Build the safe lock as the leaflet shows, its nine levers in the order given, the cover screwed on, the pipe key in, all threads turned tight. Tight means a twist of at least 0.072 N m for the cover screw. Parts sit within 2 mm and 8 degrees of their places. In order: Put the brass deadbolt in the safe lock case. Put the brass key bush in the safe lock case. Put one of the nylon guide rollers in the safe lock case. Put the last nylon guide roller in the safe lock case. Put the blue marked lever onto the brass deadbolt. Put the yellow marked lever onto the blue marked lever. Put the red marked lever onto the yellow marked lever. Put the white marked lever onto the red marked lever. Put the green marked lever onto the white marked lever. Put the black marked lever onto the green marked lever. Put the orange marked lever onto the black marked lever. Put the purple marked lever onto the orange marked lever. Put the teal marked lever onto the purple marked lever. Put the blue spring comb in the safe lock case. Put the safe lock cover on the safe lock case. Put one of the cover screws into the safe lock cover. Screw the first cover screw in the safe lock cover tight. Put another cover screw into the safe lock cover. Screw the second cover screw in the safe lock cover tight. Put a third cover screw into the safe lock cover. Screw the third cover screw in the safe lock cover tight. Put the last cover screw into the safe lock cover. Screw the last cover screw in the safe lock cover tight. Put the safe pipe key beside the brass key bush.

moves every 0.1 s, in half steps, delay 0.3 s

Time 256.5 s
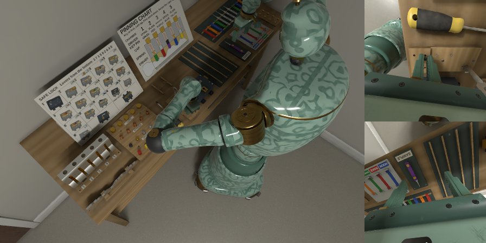C563 R584726489500600500425500434083e654660502 L517763395500600500435500576008e486699330

L527478530501392498500
L528484533501392498500
L527490535498392499500
L528494536498390499500
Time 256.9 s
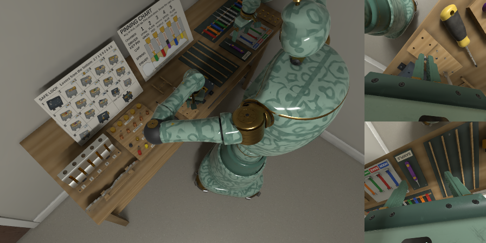C563 R584726489500600500425500434083e654660502 L520756399500600500400500509008e484694336

L528496536500392500500e507490549
L529502534502392501500e509496546
L524512527500400500500
L516520520501412498500
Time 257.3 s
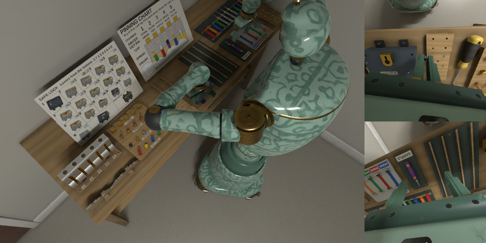C563 R584726489500600500425500434083e654660502 L526754407500600499424500435008e484689348

L508514511503446499500
hold
L501498498500498500500
hold
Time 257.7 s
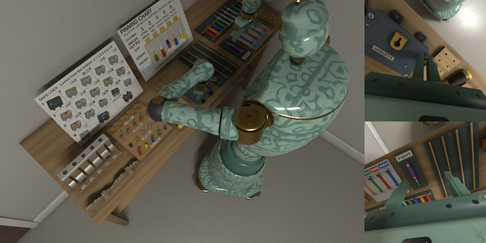C563 R584726489500600500425500434083e654661502 L530757412501600499482499402008e486689356

hold
L500502500
L500504500501500498500
hold
hold
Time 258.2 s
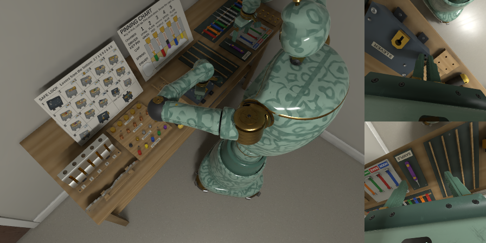C563 R584726489500600500425500434083e654661502 L530757413501600499486499401008e487689357

hold
L503500499501502498500
L503502499
L502504501
L500506500
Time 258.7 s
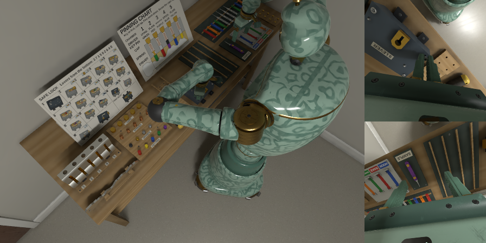C563 R584726489500600500425500434083e654661502 L530758413501600500486500401008e487689356

L500508500
L501508498
L501504498
hold
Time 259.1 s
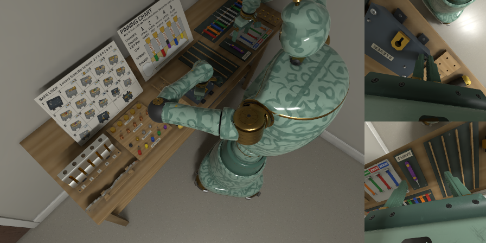C563 R584726489500600500425500434083e654661502 L531758413502600500485500401008e487690356

hold
L500500500499548502500
L500500500501598503500
L500500500502618501500e505518496
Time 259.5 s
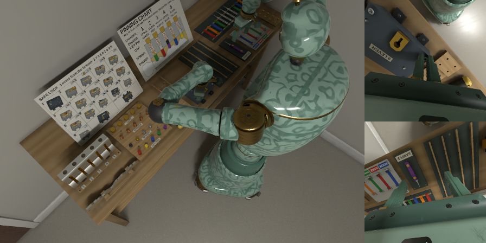C563 R584726489500600500425500434083e654661502 L531759413502600500485500401008e487691356

L500500500502620501500
L500500500500620500500
L500500500500620500500e505518496
L500500500500620500500
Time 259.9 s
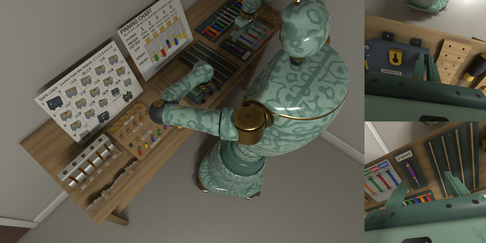C563 R584726489500600500425500434083e654661502 L531760413501600500426501432008e487693356

L500498500502622501500
L502500501502620501500
L502500501500620500500e505518496
L502500501500620500500
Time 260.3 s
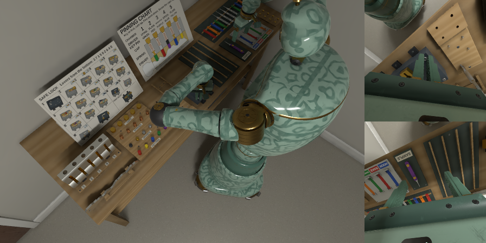C563 R584726489500600500425500434083e654660502 L530760413501600499401501515008e488696355

L502500501501620498500
L503500499501620498500
L503500499503622499500e507520492
L503500499502620501500
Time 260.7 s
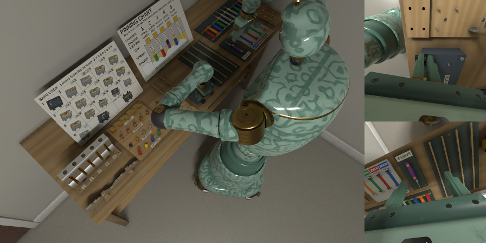C563 R583726489500600500425500434083e654661502 L530760413500600499448501586008e489699354

L503500499500622500500
L503500499500622500500e507520495
L503500499501620498500
L503500499501620498500
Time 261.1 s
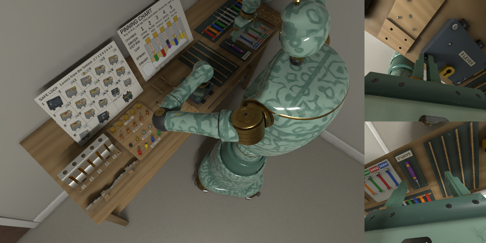C563 R584726489500600500425500434083e654661502 L530760413500600499534500594008e490702353

L503500499500620500500
L501500498502620501500e510520494
L501500498500620500500
L501500498500620500500
